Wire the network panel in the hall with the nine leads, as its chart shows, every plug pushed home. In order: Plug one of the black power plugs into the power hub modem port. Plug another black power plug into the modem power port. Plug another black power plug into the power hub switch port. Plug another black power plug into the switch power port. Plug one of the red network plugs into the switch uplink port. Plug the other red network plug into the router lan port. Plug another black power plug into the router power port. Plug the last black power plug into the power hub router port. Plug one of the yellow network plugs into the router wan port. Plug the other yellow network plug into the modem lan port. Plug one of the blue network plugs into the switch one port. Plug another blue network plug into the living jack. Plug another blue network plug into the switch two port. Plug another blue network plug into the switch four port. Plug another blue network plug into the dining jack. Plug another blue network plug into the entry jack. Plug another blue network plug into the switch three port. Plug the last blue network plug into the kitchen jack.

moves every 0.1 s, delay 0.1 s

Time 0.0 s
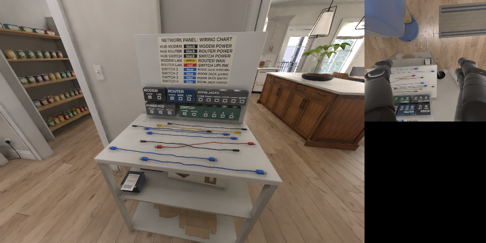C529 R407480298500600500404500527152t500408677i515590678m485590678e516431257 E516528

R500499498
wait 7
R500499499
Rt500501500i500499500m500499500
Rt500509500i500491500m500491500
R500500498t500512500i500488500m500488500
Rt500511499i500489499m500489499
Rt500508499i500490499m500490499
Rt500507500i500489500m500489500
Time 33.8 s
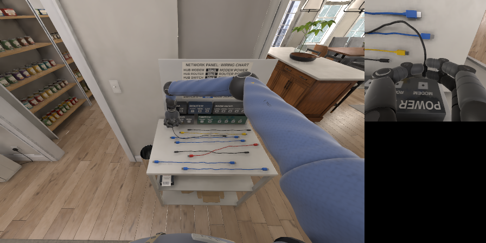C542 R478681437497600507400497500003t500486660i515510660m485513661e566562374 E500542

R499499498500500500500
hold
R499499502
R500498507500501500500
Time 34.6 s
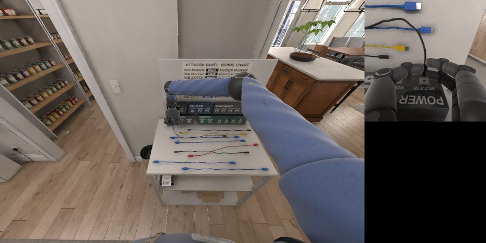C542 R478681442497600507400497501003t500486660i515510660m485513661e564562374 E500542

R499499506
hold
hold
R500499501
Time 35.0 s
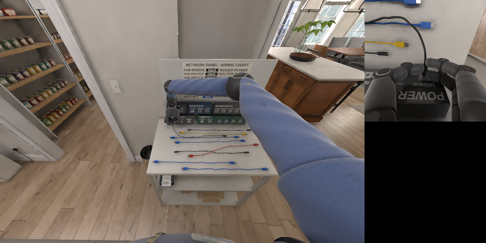C542 R478681445497600508400497501003t500486660i515509660m485513661e562562374 E500542

R500499503
R499498504
R499498506
R499498507
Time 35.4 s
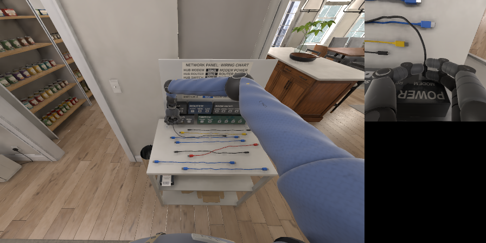C542 R478681445497600507400497501003t500486660i515509660m485513661e561562374 E500542

R500498507
R499498506
R500498505501500500500
R500498506
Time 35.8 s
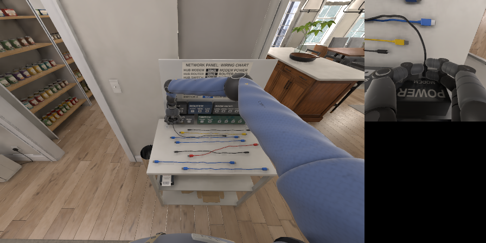C542 R479681447497600508400497501003t500486660i515509660m485513661e561563375 E500542

R500498506501501499500
hold
hold
R500497501
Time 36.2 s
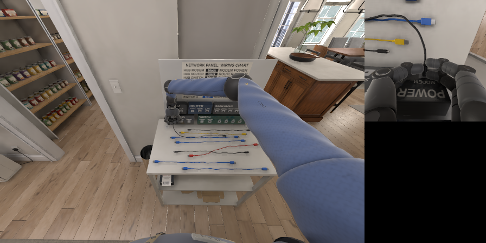C542 R478681447498600509400498501003t500486660i515509661m485513661e560563375 E500542

R500497498500500500500i500486491
R500497497t500513491i500491494m500488493
Rt500502496i500502497m500499496
Rt500495498i500509499m500506498
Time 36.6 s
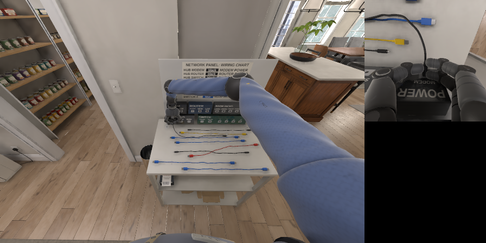C542 R479681446498600509400498501003t500486659i515510660m485513661e562562374 E500542

Rt500493499i500510500m500507499
Rt500493501m500507501
Rt500497501m500503501
R499500499i500501500
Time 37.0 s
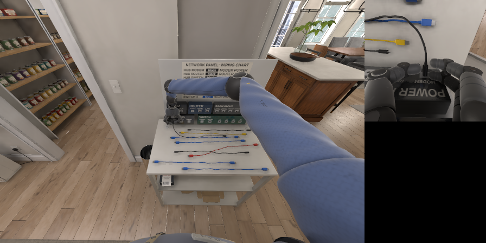C542 R479681446498600509400498501017t500479658i515519660m485520660e562562374 E500542

R499499499
R499493495
R500487491t500498500i500502500m500502500
R506485485500501500500
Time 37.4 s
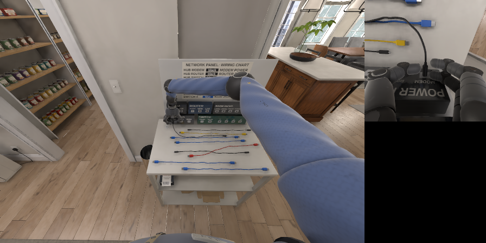C542 R479679444498600509400498501019t500479659i515520660m485520660e563561374 E500542

R514487480500503500500
R527492481500509500500e530496498
R539496485499515500500
R545499490499517500500
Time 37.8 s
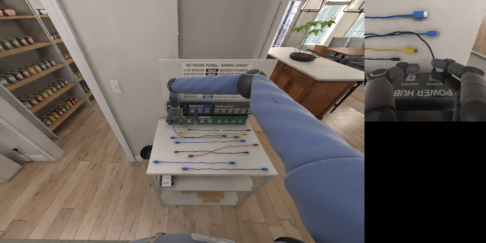C542 R490676437499600509401497514022t500477659i515521660m485522660e578559373 E500542

R547502491499518499500
R546502491499518499500e535503492
R546503490500518499500e532490493
R546502489500517499500e532489491
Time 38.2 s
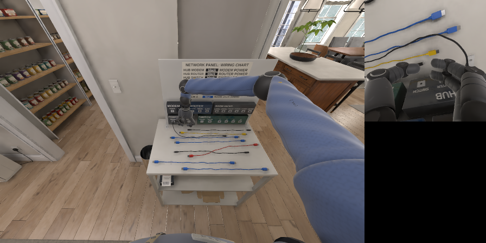C542 R508676434501600509407498537022t500477659i515521660m485522660e591559370 E500542

R545499489499517500500e534498490
R546503487499518500500e536506488
R546504486499518500500e535506487
R546500488499518499500
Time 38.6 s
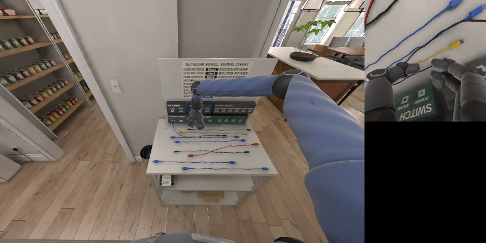C542 R530678429503600508422498563022t500477659i515521660m485522660e611557363 E500542

R545501487499518499500
R545504486499517499500
R546502488500517500500
R546501491500518500500e527486486
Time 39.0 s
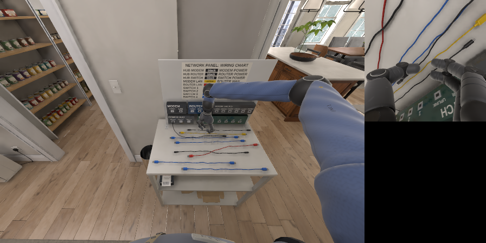C542 R551680424505600506441499581022t500477659i515521660m485522660e626560355 E500542

R546501492499518500500e524485487
R546500496499518499500e523497486
R546503498499517499500e523507485
R547502504500517500500e522507485
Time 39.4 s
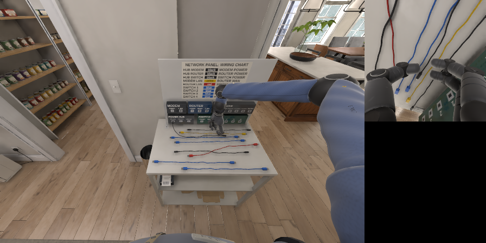C542 R568680422507600503462500593022t500477659i515521660m485522660e634555351 E500542

R546503507500518500500e517506488
R543504509500517499500
R537507508500514499500
R526510506500510500500
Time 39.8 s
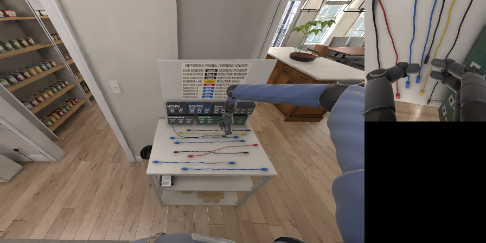C542 R590684426507600501489500599022t500477659i515521660m485522660e643558344 E500542

R516511503500506500500
R507507501
R501500500
hold
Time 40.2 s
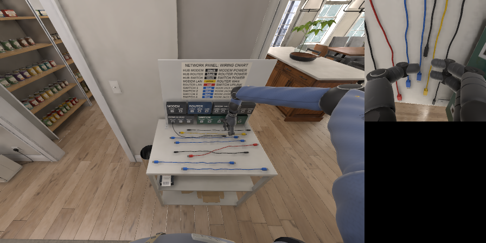C542 R594688427507600500495500600022t500477659i515521660m485522660e643561343 E500542

hold
R494504499501501499500
R488510499
R484515498500502499500
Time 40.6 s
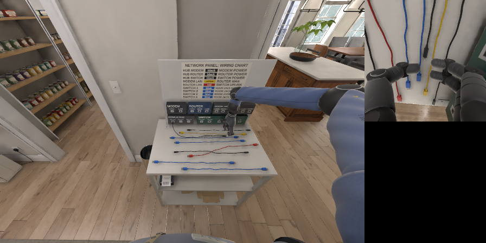C542 R592690427508600501495500600022t500477659i515521660m485522660e642562344 E500542

R484517499500503499500
R486517499e488511508
R492515498501501500500e492510506
R496513498e495509503
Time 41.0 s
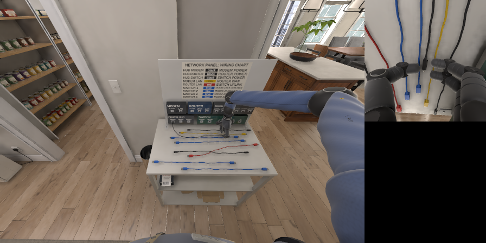C542 R587697427509600500499500600022t500477659i515521660m485522660e638565347 E500542

R498510499
R498506499
R499503499
R499500499
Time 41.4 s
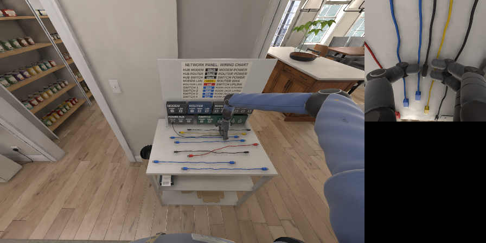C542 R587701427508600501499499600022t500477659i515521660m485522660e637568348 E500542

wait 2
R499499499
R499500499
R499501499i500501501
R499498499
hold
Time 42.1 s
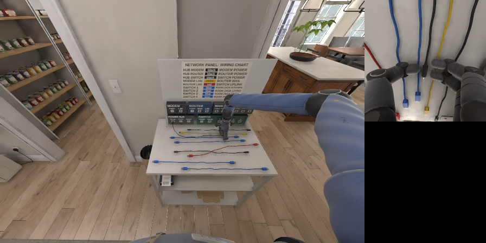C542 R587701427508600501499499600022t500477659i515522660m485522660e637568348 E500542

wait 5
R499498499t500504500i500496500m500496500
Rt500505500i500495500m500495500
Rt500505500i500495500m500495500
Rt500504500i500495500m500495500
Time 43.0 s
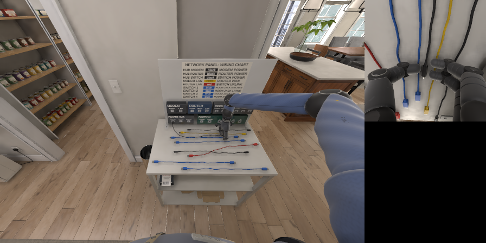C542 R587701427508600501499499600015t500481659i515518660m485518660e637568347 E500542

Rt500503500i500495500m500495500
Rt500503500i500495500m500495500
Rt500503500i500495500m500495500
Rt500504500i500495500m500495500
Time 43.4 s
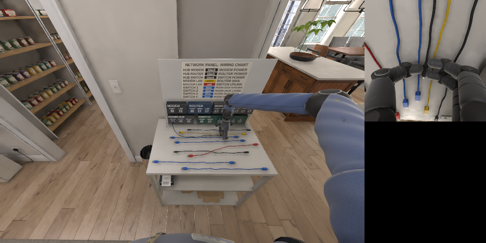C542 R587701427508600501499499600007t500484659i515514660m485513660e637568347 E500542

Rt500499500i500495500m500500499
Rt500499499i500495500
Rt500507496i500495497m500493496
Rt500514492i500491494m500488494
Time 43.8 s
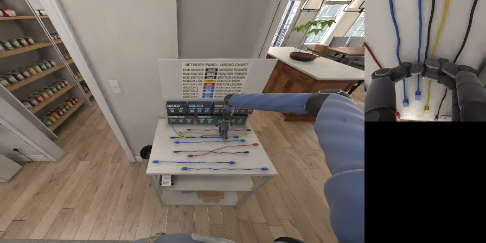C542 R587701427508600501499499600004t500484659i515509661m485512660e637568347 E500542

Rt500519488i500487491m500484492
hold
Rt500519487
Ri500486491m500483491
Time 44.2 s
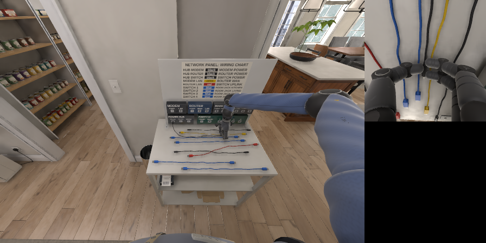C542 R587701427508600501499499600003t500485660i515509661m485512660e637568348 E500542

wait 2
R499495499
R499490499
R496482499500499500500
R490475499500497500500
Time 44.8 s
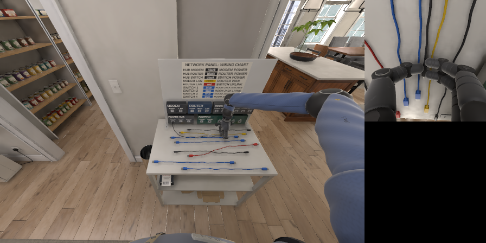C542 R587699427508600501498499600003t500485660i515509661m485512660e638566347 E500542

R478470500500492500500
R467470500500486500500e487484510
R459474501500483500500e481486514
R456479501500482500500e477489517
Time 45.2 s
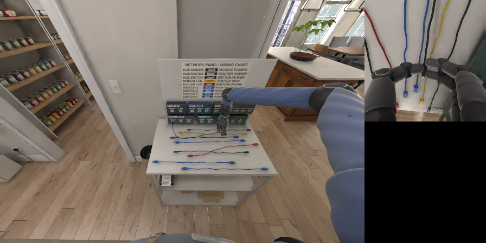C542 R576687427508600503483499599003t500485660i515509661m485512660e634559350 E500542

R454482501500482500500
R454481501500482500500
R454481500499482500500
R453481500499481500500e471489516
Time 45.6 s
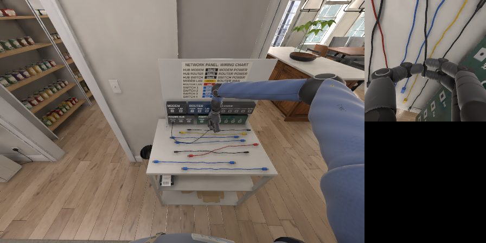C542 R557679428507600505457499590003t500485660i515509661m485512660e624555357 E500542

R453482500500481500500e470489515
R453482501500482501500e470487514
R453481501500482501500e466476514
R454480501500482501500e465474513
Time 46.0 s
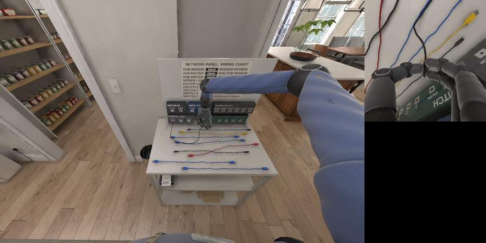C542 R539672428505600506436499577003t500485660i515509661m485512660e615549361 E500542

R453482500500482500500e468485511
R453482501500482500500e469490510
R453482501500482501500e466490510
R454482501500482501500
